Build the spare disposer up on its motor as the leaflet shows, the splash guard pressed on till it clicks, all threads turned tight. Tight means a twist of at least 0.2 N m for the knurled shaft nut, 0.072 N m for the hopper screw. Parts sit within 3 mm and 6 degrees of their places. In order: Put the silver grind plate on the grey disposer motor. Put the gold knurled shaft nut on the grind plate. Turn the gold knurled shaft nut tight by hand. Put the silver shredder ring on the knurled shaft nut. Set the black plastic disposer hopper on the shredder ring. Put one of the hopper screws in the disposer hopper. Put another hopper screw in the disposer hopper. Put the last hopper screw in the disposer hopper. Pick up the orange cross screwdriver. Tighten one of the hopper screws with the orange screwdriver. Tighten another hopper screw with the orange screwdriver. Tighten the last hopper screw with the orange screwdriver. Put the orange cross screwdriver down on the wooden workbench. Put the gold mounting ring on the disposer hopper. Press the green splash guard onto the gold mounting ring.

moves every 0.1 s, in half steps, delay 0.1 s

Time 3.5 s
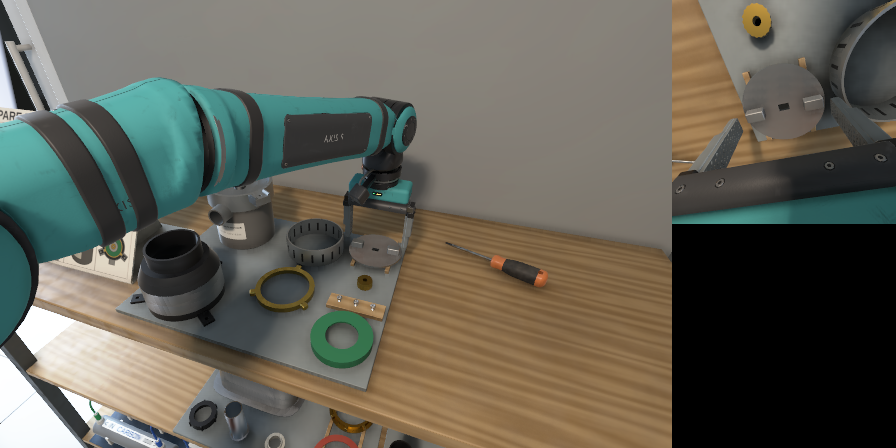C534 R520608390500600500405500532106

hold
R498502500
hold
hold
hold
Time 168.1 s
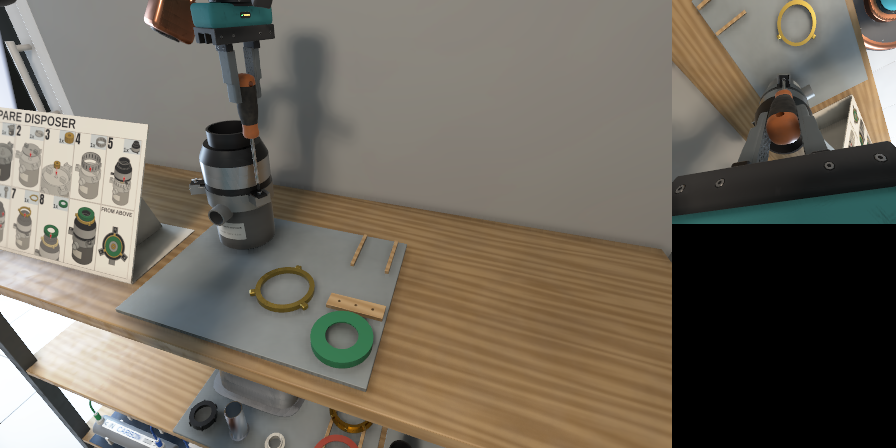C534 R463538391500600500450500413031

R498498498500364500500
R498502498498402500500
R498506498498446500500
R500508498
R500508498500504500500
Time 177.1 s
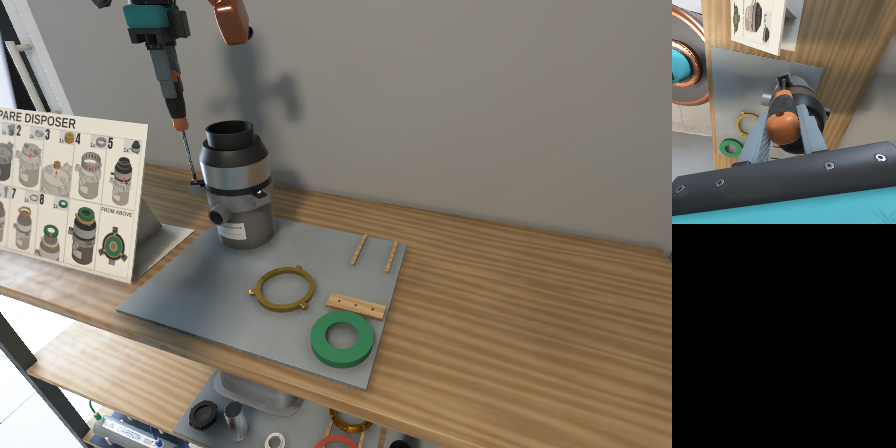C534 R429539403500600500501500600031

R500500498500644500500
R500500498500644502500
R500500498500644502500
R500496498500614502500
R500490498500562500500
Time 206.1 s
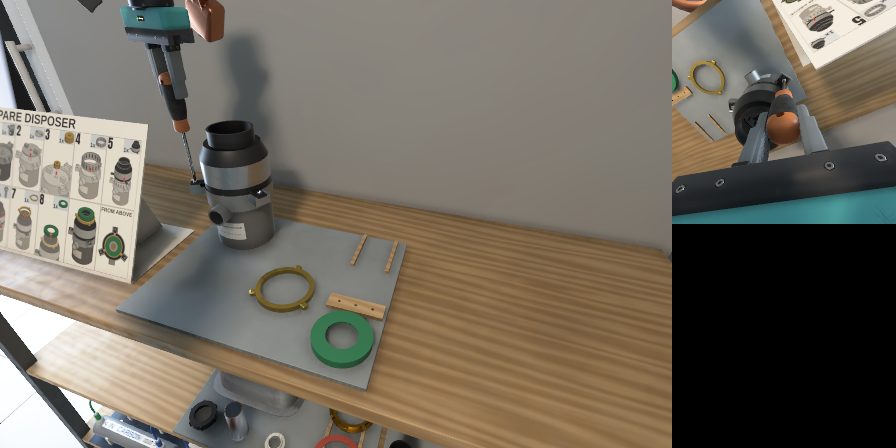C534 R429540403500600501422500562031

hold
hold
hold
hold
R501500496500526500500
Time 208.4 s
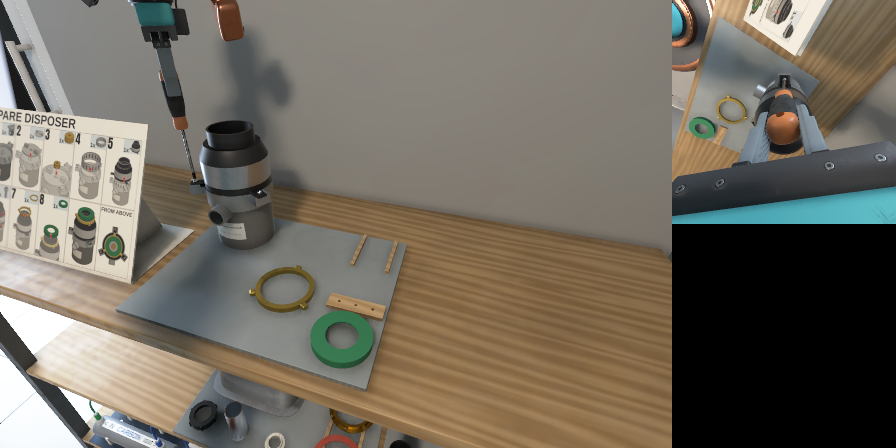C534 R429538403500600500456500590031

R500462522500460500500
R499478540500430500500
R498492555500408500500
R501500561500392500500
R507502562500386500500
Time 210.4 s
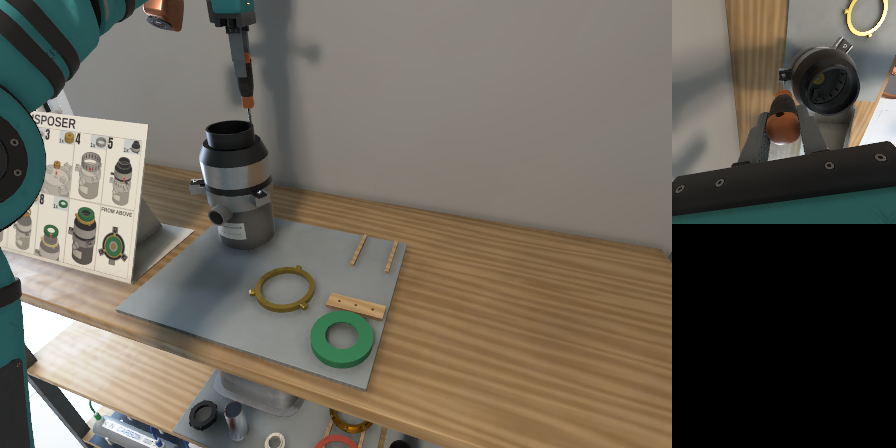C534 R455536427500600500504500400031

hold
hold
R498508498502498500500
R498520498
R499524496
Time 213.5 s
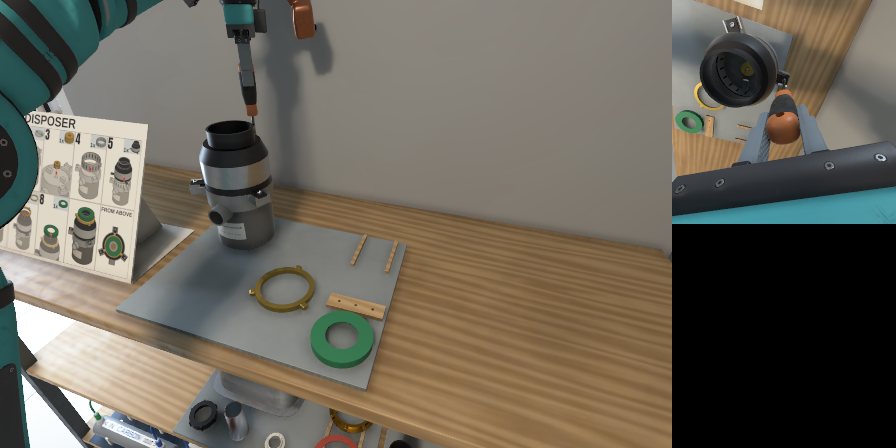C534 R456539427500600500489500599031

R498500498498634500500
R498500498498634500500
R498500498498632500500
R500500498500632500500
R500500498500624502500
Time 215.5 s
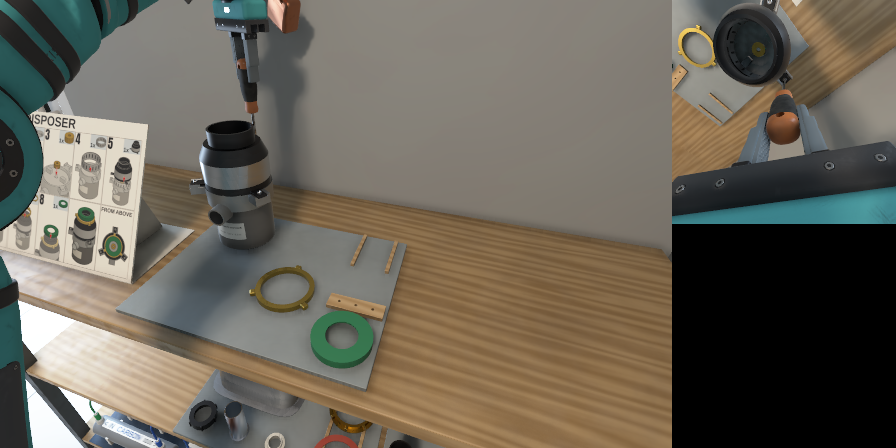C534 R456538427500600500424500565031

R500498498500356500500
R500496498500356500500
R500496498500358502500
R500496498500358502500
R501498496500358502500
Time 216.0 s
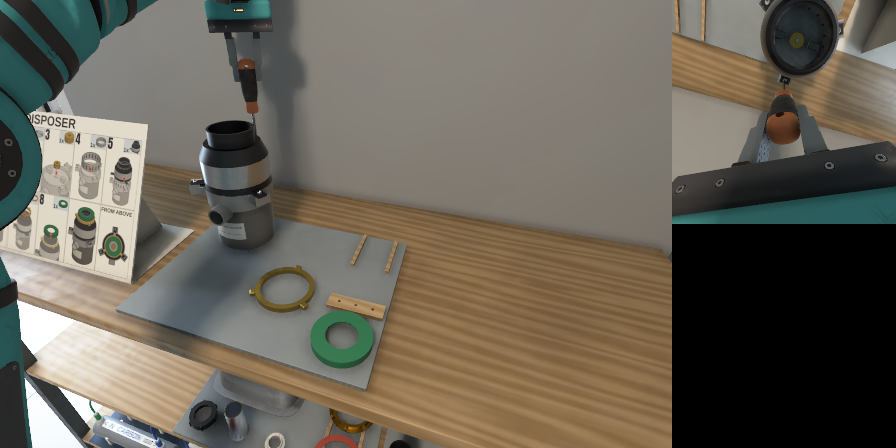C534 R456538427501600500405501469031

R501498496500356500500
R499498496500356500500
R498496498500356500500
R498496498500356500500
R500498498500356500500
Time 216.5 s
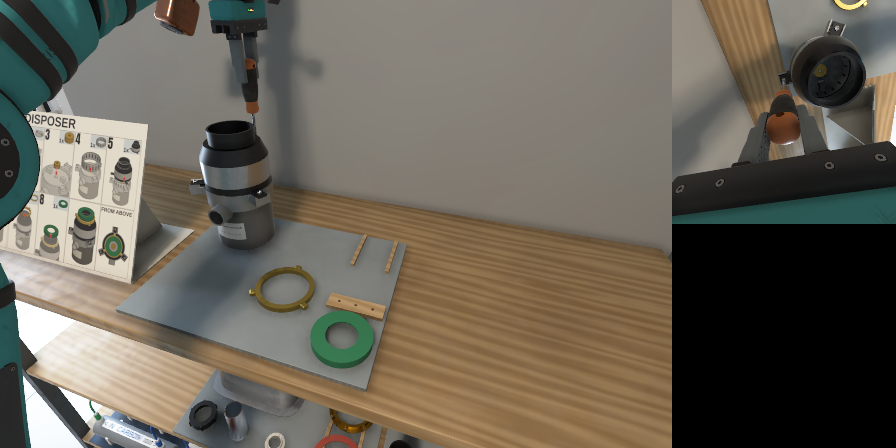C534 R456538427500600501476501403031

R500498498500364500500
R500502498498402500500
R500506498
R500508498
R498506498500504500500
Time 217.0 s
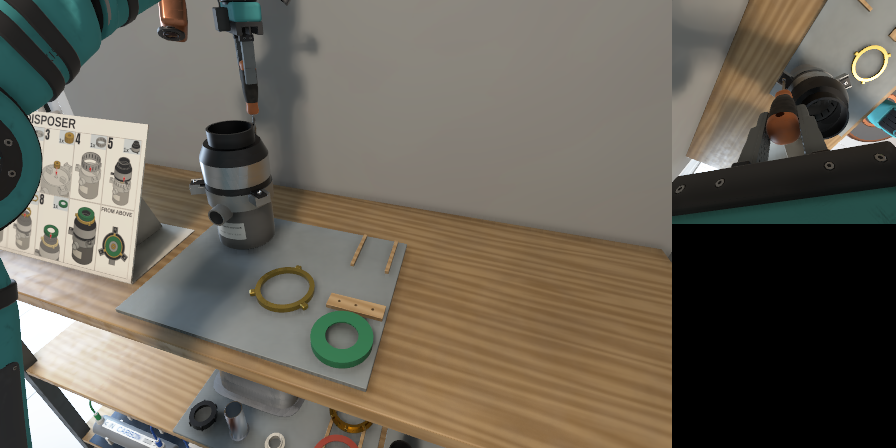C534 R456539427500600500547500412031

R499502496500544500500
R500502498500590500500
R500500498500626500500
R500500498500632500500
R500500498500598500500
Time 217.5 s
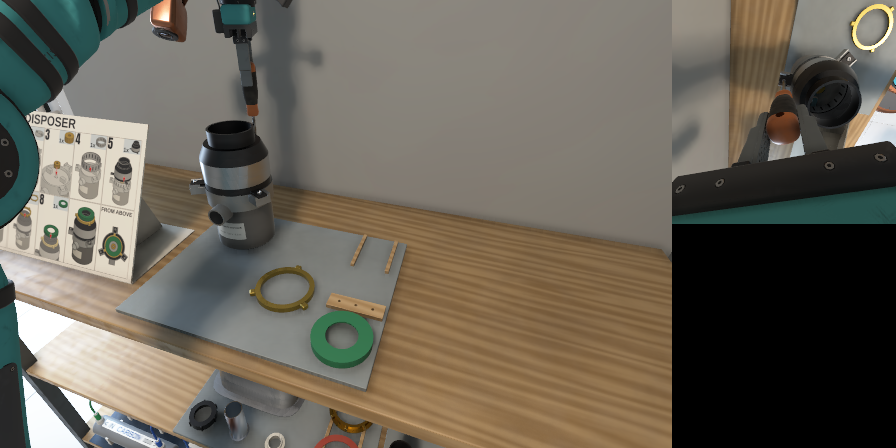C534 R456539427500600500501500400031

R500500498500554500500
R500500498500520500500
hold
hold
hold
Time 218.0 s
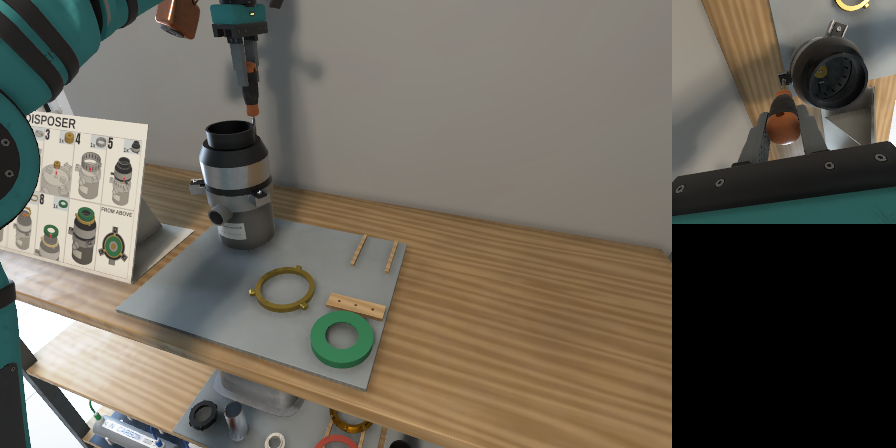C534 R456539427500600500468500405031

R500500498500546500500
R500502498500592500500
R500502498500632500500
R501502496500644500500
R501502496500646498500
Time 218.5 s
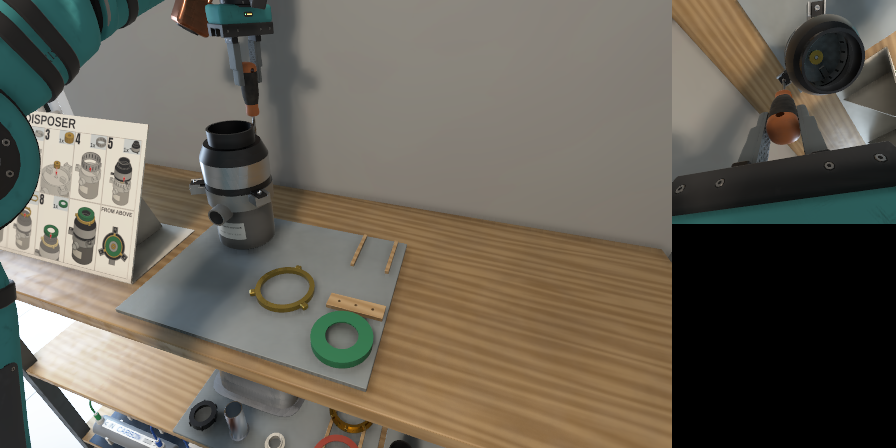C534 R456539427500600500428500431031

R501502496500646498500
R500502498498646500500
R500502498498648500500
R500502498498648500500
R498502498498648498500
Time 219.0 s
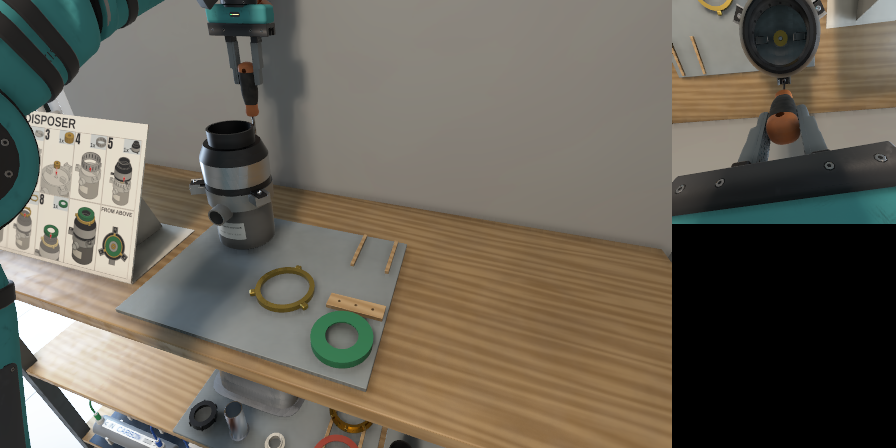C534 R456539427500600500404499527031

R498502498498646498500
R498502498498646500500
R500502498498646500500
R501500496498648500500
R500500498498648500500
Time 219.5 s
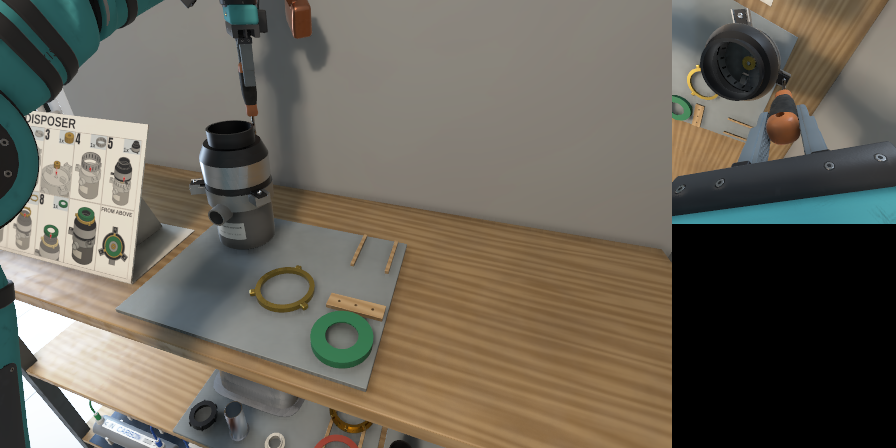C534 R456539427500600500474500597031

R498500498498648500500
R498500498498646500500
R498500498498646500500
R500500498500646500500
R500500498500638502500
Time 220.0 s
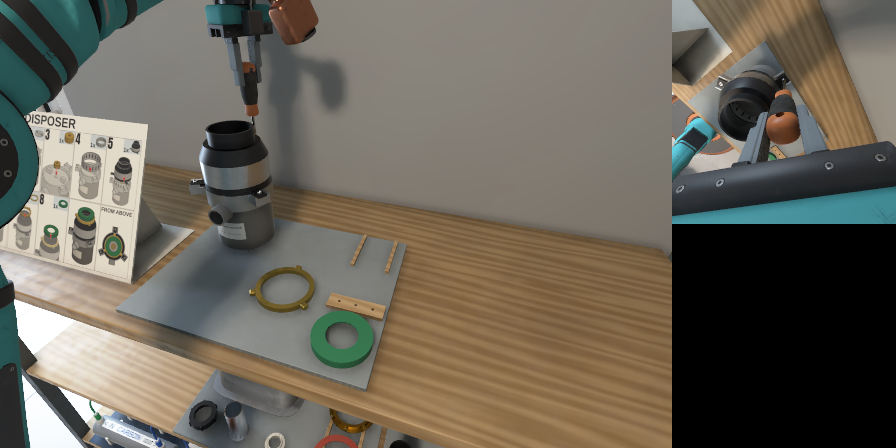C534 R456539427500600500570500571031

R500494498500592502500
R500488498500532502500
R498486498500458500500
R499488496500404500500
R499492496500372500500
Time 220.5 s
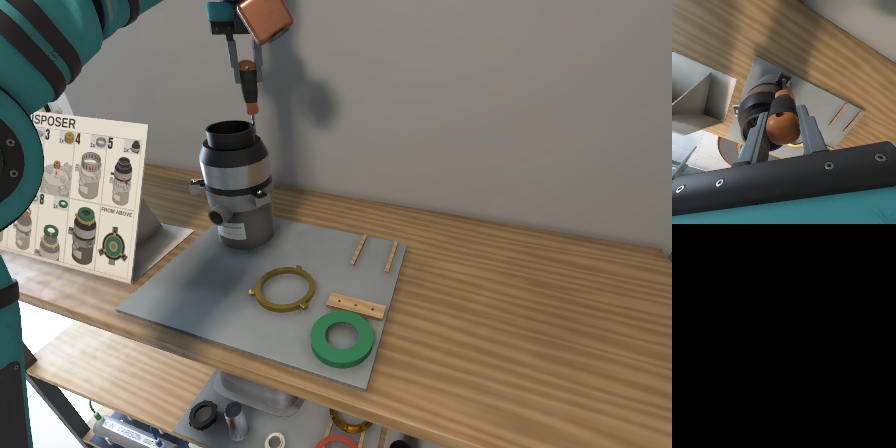C534 R456538427499600500591501542031

R500496498500360500500
R500496498502358500500
R500496498502358498500
R499496496502358500500
R498496498502358498500
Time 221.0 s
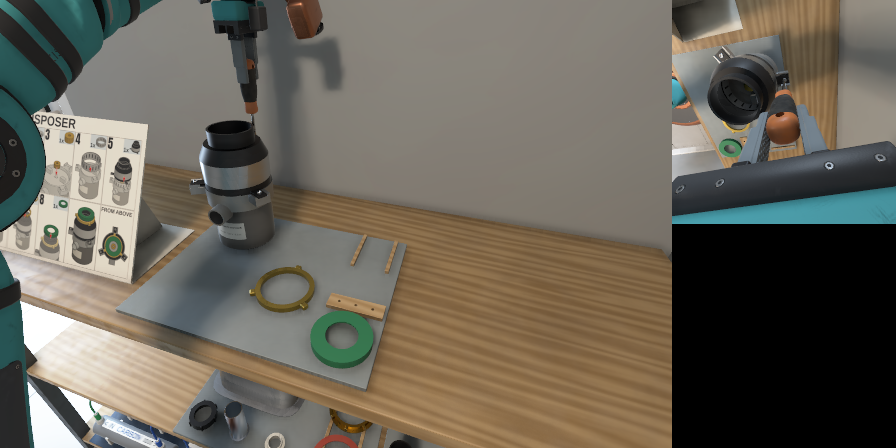C534 R456538427500600500515501599031

R500498498500356500500
R500498498500356500500
R500498498500356500500
R500496498500356500500
R500496498502358500500
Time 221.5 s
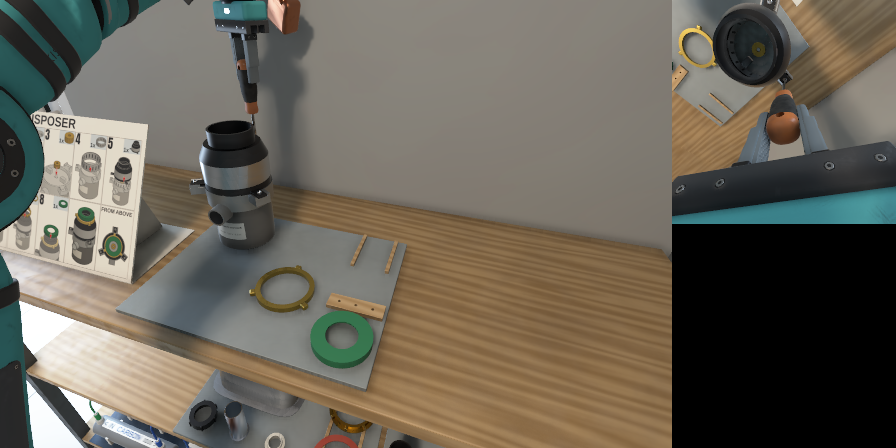C534 R456538427501600499424501565031

R501496496500358502500
R499498496500358502500
R499498496500356500500
R498498498500356500500
R500496498500356500500
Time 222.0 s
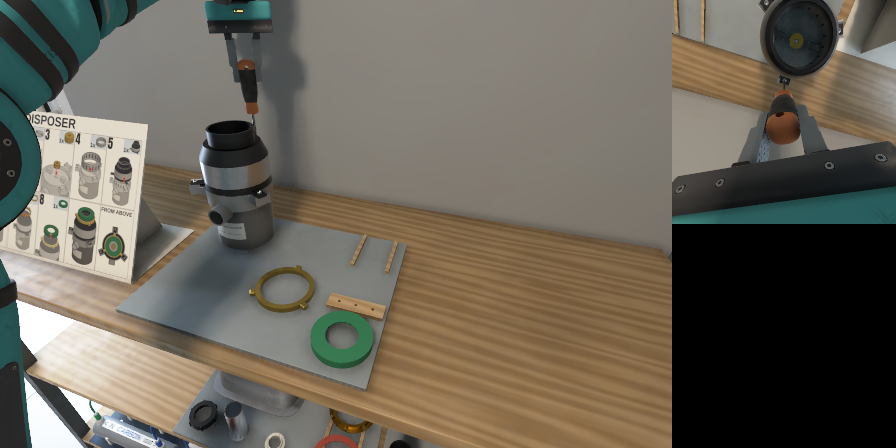C534 R456538427501600500405501470031

R500496498500356500500
R500498498500356502500
R500498498500356500500
R500498498498358500500
R500498498498358500500
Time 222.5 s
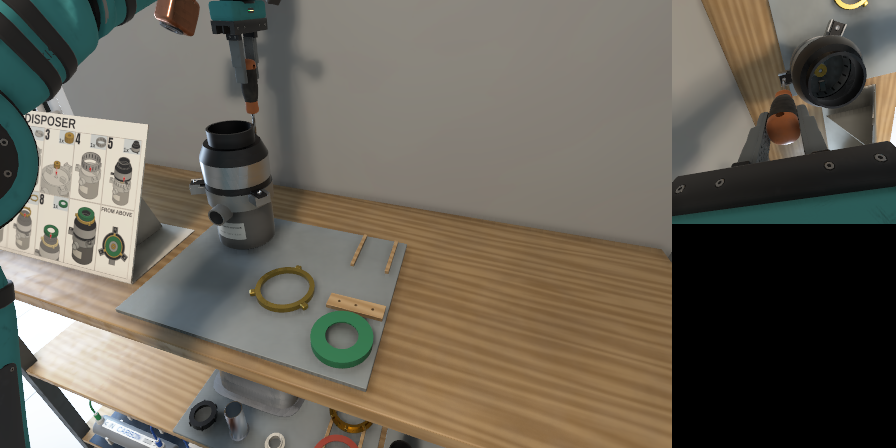C534 R456538427500600501476501403031

R498498498498364500500
R498500498500402500500
R500504498500446500500
R500506498
R500508498500504500500
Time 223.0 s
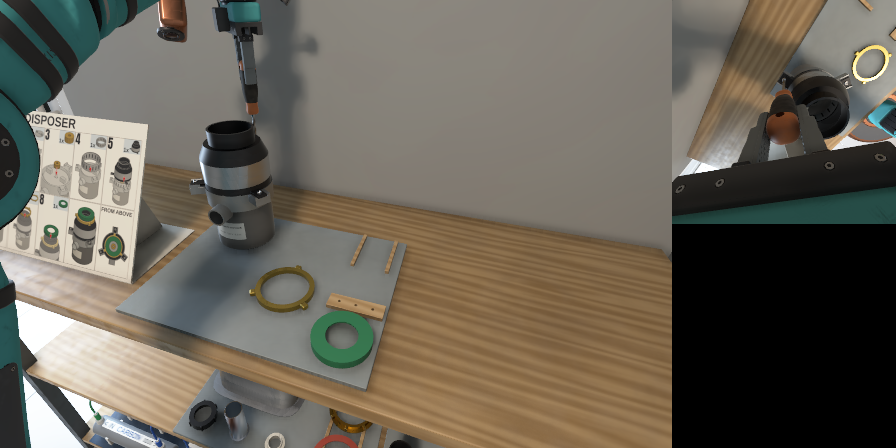C534 R456539427500600500547500412031

R500504498500544500500
R499500496500588500500
R500500498500626500500
R500500498500632500500
R500500498500600500500
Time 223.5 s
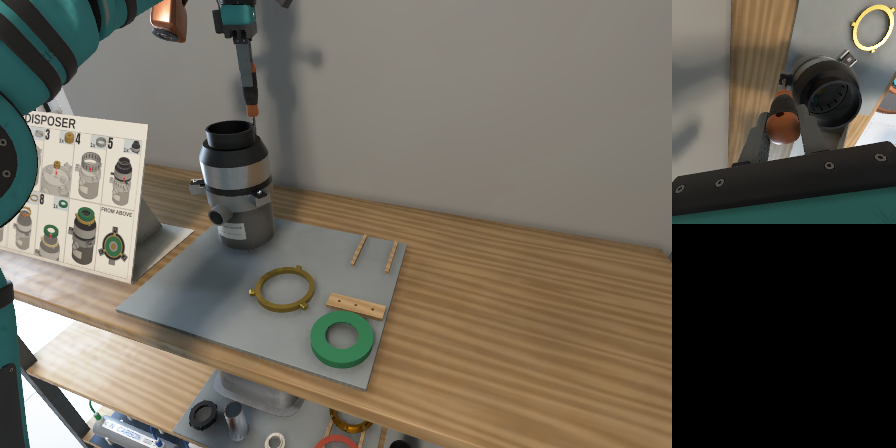C534 R456539427500600500502500400031

hold
R500500498500520500500
hold
hold
hold
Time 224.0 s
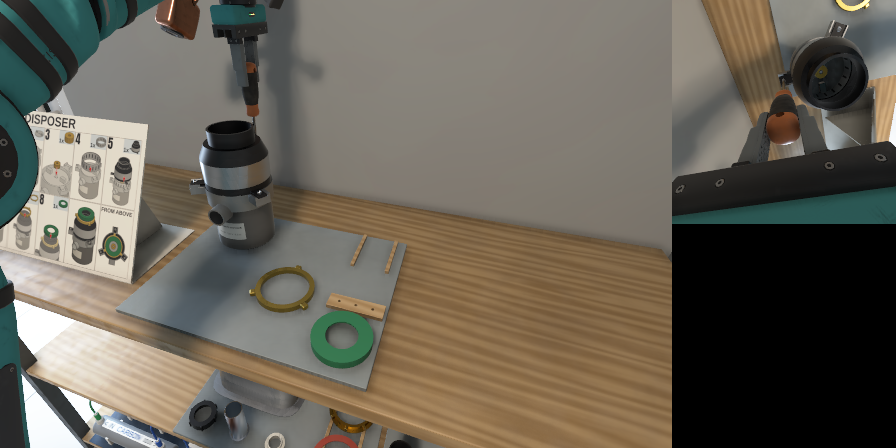C534 R456540427500600500468500405031

R500500498500546500500
R500502498500592500500
R500502498500632500500
R500502498500644500500
R498502498500646500500
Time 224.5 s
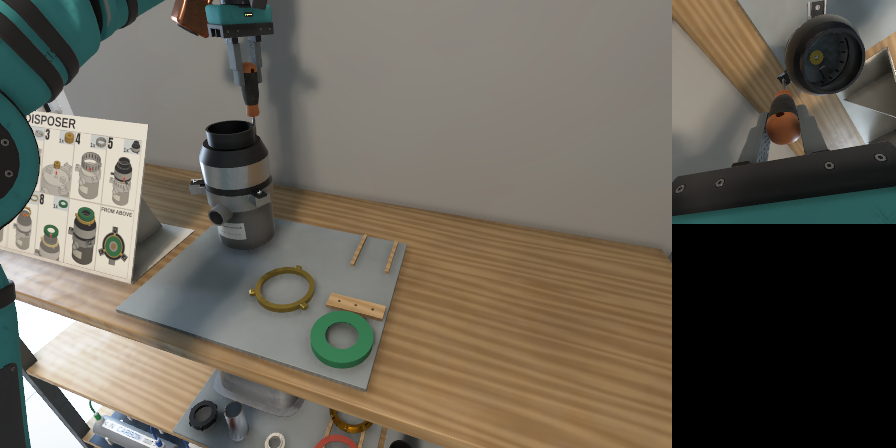C534 R456540427500600500428500431031

R498502498500646500500
R499502496500646498500
R501502496500648500500
R500502498500648500500
R500502498498648500500
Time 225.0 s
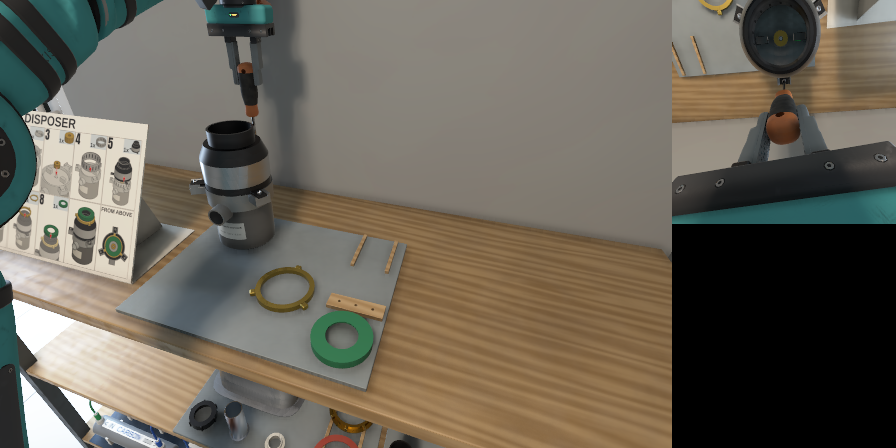C534 R456540427500600501404500527031

R498502498498646500500
R498502498498646500500
R498502498498646500500
R500500498498648500500
R500500498498648500500
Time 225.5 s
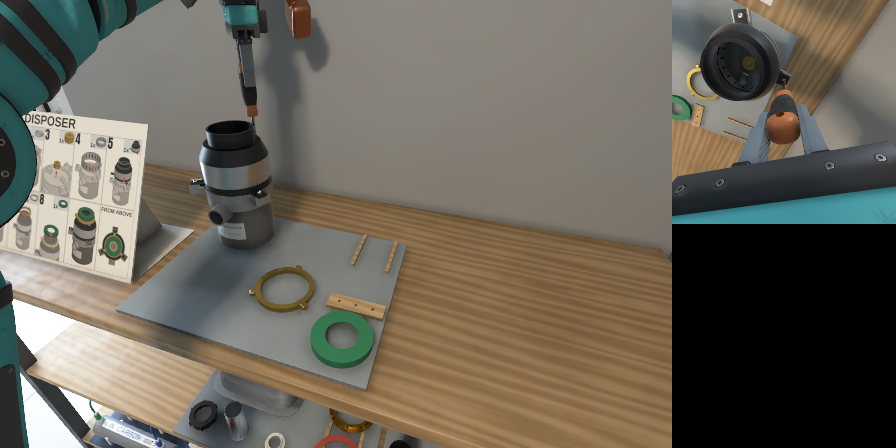C534 R456540427500600501474499597031

R500500498498648500500
R498500498498648500500
R498500498498648500500
R498500498498646500500
R500500498500638500500
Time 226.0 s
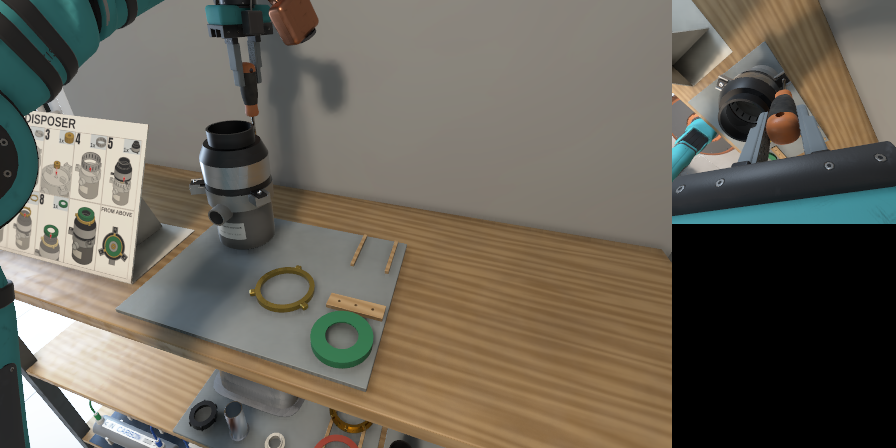C534 R456540427500600500571500571031

R500494498
R500488498500532502500
R500486498500458500500
R501488496500404500500
R499492496500372500500
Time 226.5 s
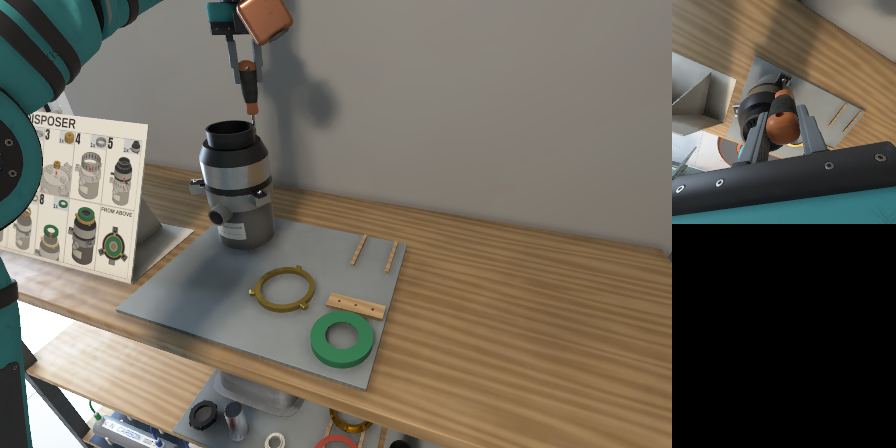C534 R456539427500600500591500542031

R498496498500360500500
R500496498500358500500
R500496498500358500500
R501496496502356500500
R498496498502356500500
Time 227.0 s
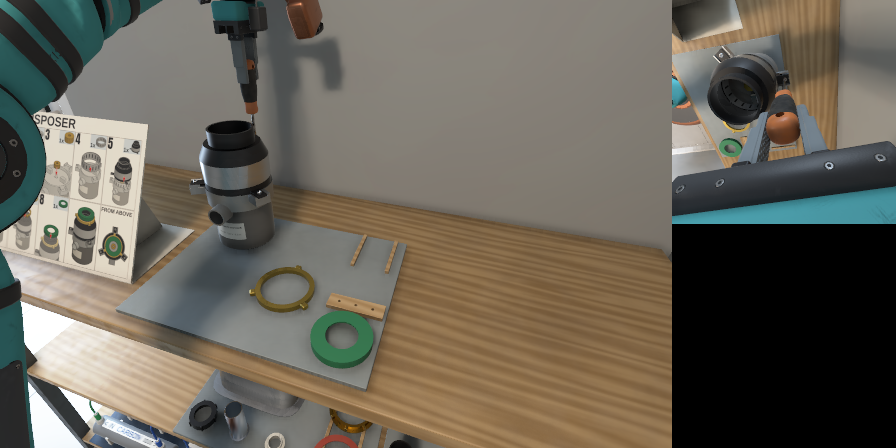C534 R456538427500600499515501599031

R498498498502356500500
R498496498502358500500
R500498498500358500500
R500496498500356500500
R500498498500356500500
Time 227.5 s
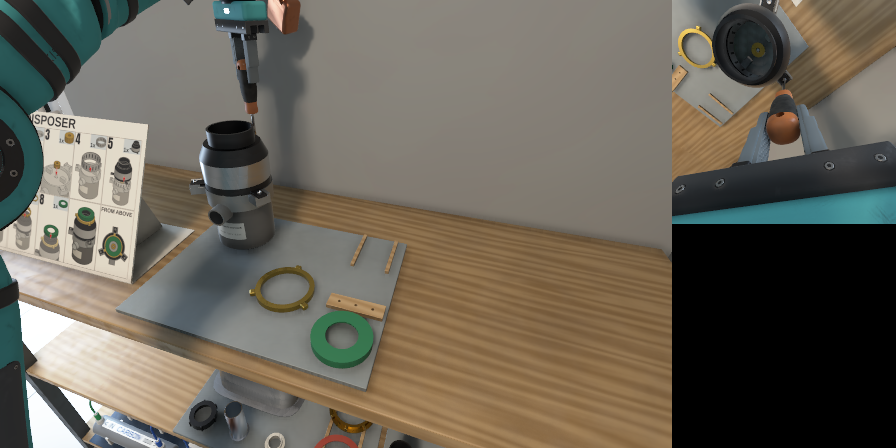C534 R456538427500600500424501565031

R500498498502356500500
R501498496502358502500
R501496496500358502500
R501496496500358500500
R500498498500356500500
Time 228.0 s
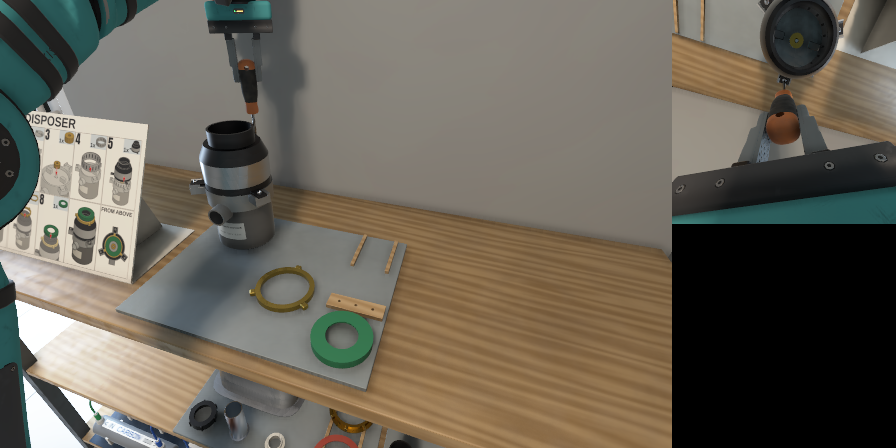C534 R456538427500600500405500470031

R498498498500356500500
R498496498500356500500
R500498498498356500500
R500496498498356500500
R500498498498356500500
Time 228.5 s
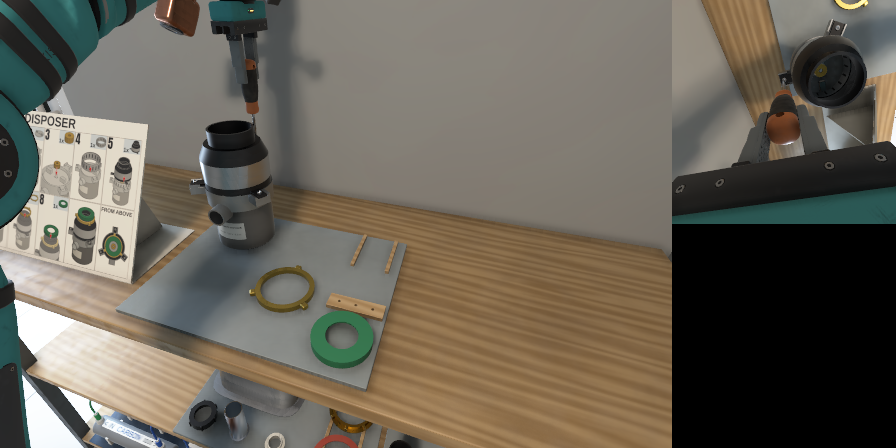C534 R456538427500600501476501403031

R498498498500364500500
R498502498500402500500
R500504498
R500508498
R500508498500504500500
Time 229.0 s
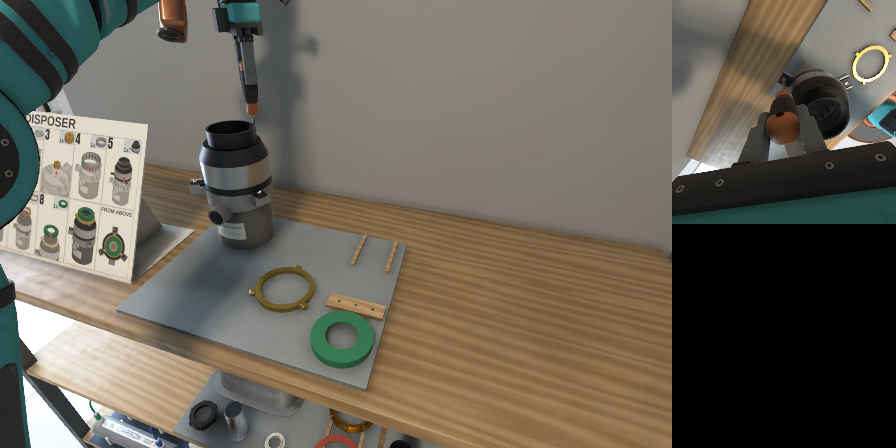C534 R456539427500600500547500412031

R498504498500544500500
R500502498500590500500
R500500498500626500500
R500500498500634500500
R500500498500600500500
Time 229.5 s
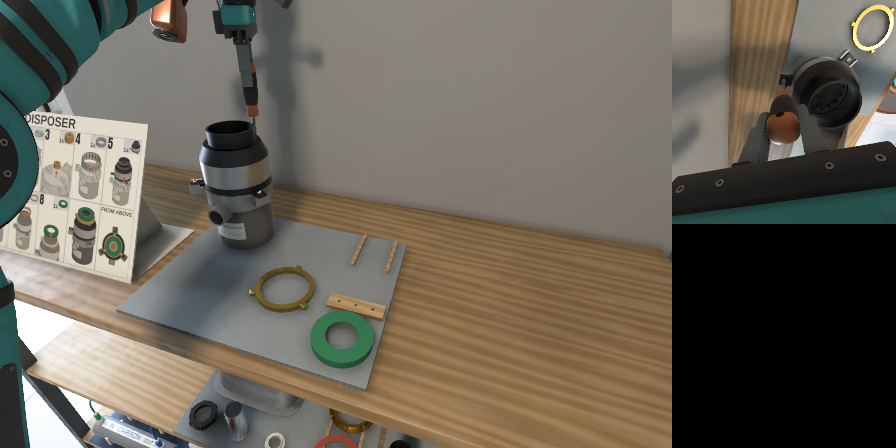C534 R456540427500600500502500400031

hold
hold
hold
hold
R500500498500546500500
